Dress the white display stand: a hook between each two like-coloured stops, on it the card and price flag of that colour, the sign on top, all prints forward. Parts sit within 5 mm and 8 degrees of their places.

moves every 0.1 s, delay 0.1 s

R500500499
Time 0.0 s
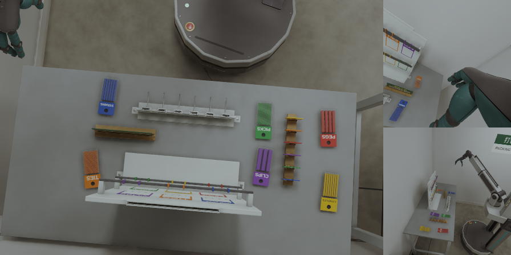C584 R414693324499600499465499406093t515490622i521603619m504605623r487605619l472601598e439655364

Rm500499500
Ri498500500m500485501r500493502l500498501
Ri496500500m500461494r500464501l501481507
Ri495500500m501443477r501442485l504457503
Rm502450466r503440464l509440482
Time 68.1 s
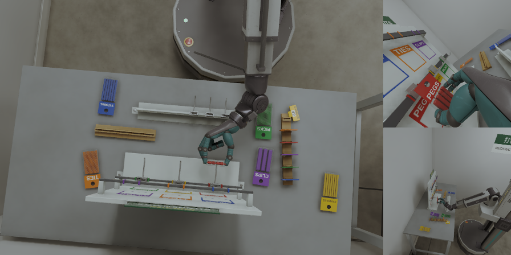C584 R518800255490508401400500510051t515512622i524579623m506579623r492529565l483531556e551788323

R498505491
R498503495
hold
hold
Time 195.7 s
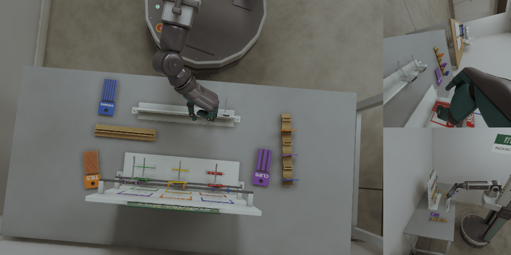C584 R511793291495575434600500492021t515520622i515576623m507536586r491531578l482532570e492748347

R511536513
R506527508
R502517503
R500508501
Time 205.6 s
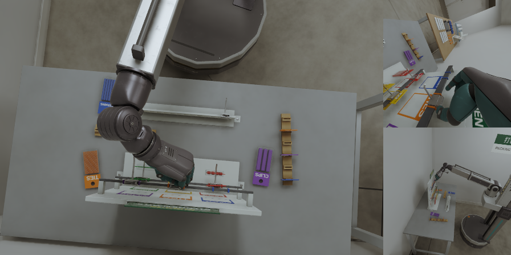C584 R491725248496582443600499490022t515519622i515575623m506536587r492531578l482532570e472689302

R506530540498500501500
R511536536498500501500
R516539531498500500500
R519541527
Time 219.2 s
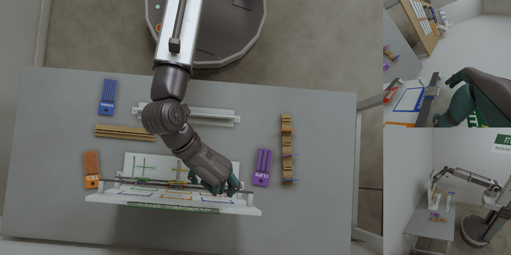C584 R510722242498577436592477469071t515505622i524591623m506590623r492531578l482532570e488693304

R476501513493514491500t500501500i500499500m500499500r499500500l501500500
R475501515493514491500t500503500i500497501m500498500
R474501515493514491500t500498500i500501500m500501500r500500501
R474502515493514491500i500501500l500501501
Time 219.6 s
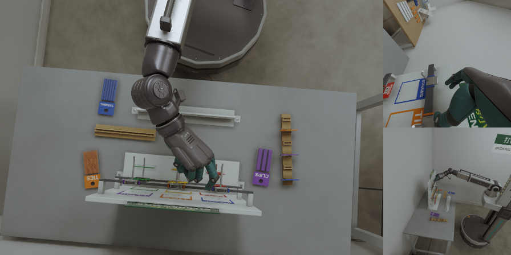C584 R499723248494570429580460455066t515508622i524589623m506588623r491531578l482532570e484700318

R473503515494515491500i500501500
R474503514494515491500
R474503513494515492500
R473504512495516492500
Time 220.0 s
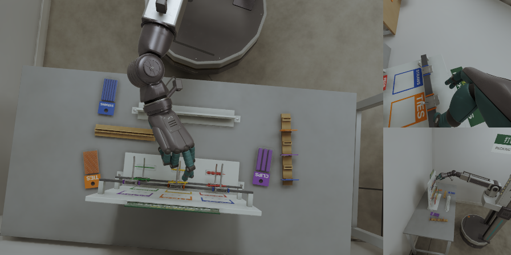C584 R488724254487564424561445443069t515506622i524590623m506589623r492531579l482533571e481707330

R474505512495516492500
R474507512495516492500
R474509512496516492500
R474509512496516492500
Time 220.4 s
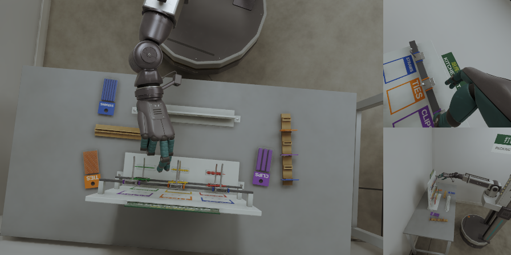C584 R476726260476561424539434435069t515506622i524590623m506589623r492531579l482533571e481714339

R475511511497516492500
R476512511498516492500
R478514511498516492500
R479515511498516492500
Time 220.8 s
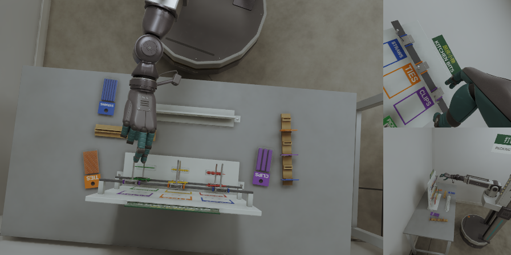C584 R465731265467561428513428432069t515506622i524590623m506589623r492531579l482533571e482719344

R480518512499516492500
R481519512499516492500
R482521512500517492500
R482523512501517492500
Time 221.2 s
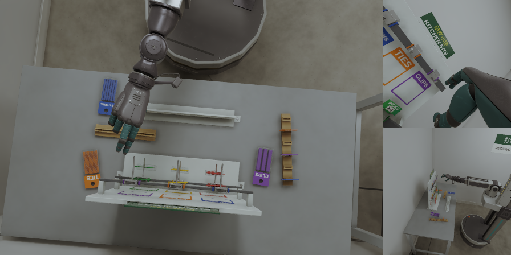C584 R456739271458565436487426434069t515506622i524590623m506589623r492531579l482533571e485725347

R484524513501516491500
R485524513501516491500
R485524514501516492500
R485526514502516491500
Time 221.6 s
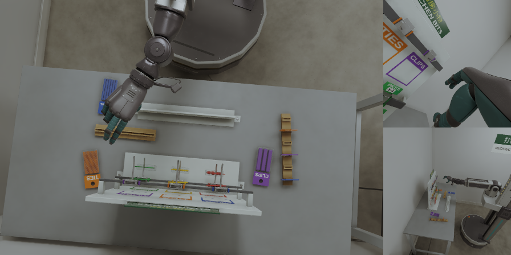C584 R449750278453571448462430439069t515506622i524590623m506589623r492531579l482533571e487731347

R486526515503516491500
R486527515503516491500
R486528515503515490500
R486528516504515490500
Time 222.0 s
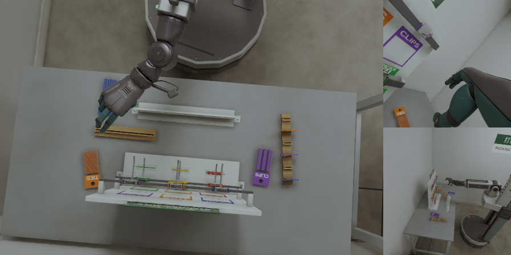C584 R443763286453580461439439449069t515506622i524590623m506589623r492531579l482533571e488735346

R487528516504515490500
R488528515504515490500
R488529515505515489500
R488530515505514489500
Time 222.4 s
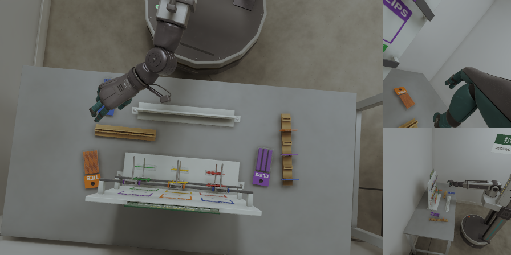C584 R439776294460588476420453462069t515506622i524590623m506589623r492531579l482533571e486740343

R488529515505514489500
R488529515506514489500
R488529515506514489500
R488529515505514489500
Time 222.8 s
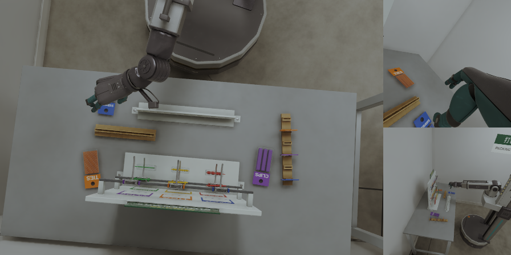C584 R434789301472595490407470478069t515506622i524590623m506589623r492531579l482533571e481744339

R488529515505514489500
R488529515505514490500
R487530514505514490500
R488531514505514489500
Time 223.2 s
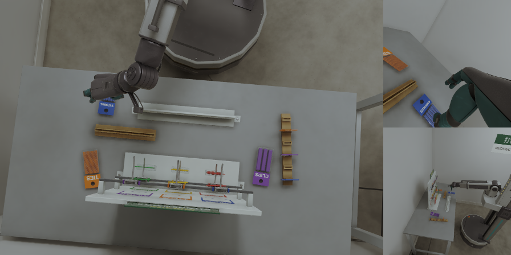C584 R430803308487599501401487497069t515506622i524590623m506589623r492531579l482533571e473750335

R489531513505513490500
R491529511505511491500
R493523508503508494500
R496516504501504497500
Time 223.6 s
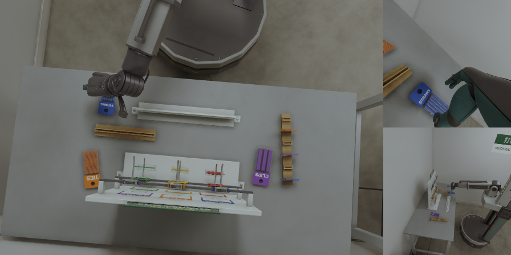C584 R426815314500600508401499513069t515506622i524590623m506589623r492531579l482533571e464758331

R498508501
hold
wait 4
R500501499
hold
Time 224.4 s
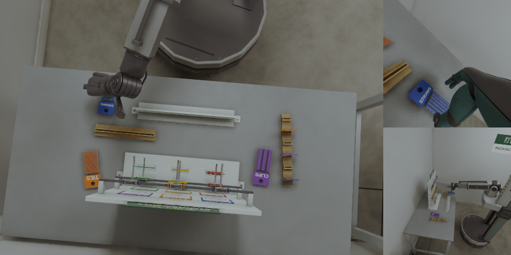C584 R426817314501600508401500514069t515506622i524590623m506589623r492531579l482533571e464759331

hold
hold
R500505500
R500510499
R500512499
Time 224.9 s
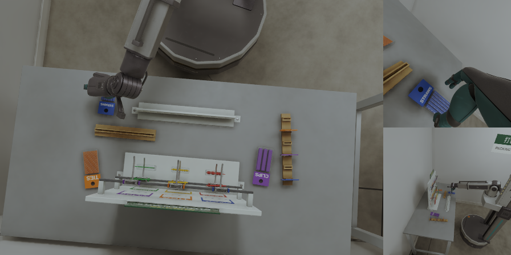C584 R426819314501600508401500514069t515506622i524590623m506589623r492531579l482533571e464761330

R499512499
R499512499
R500512500t500502500m500498500
R500511500t500506500i500496500m500495500
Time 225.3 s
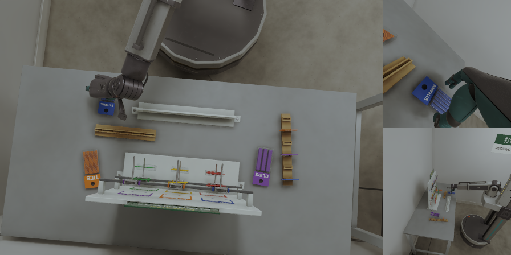C584 R426824313501600508401500514069t515506622i524590623m506589623r492531579l482533571e464766330

R499508500m500495500
R499505500i500495500m500495500
Ri500494500m500495500
Ri500494500m500495500
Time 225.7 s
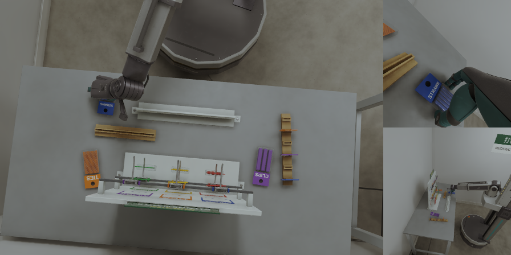C584 R426827314501600508401500514057t515511622i524585623m506583623r492531579l482533571e463768330

Rt500502500i500495500m500495500
Rt500498500i500495500m500495500
Rt500501500i500499500m500499500
Rt500508499i500498500m500498499r500500498l501500499
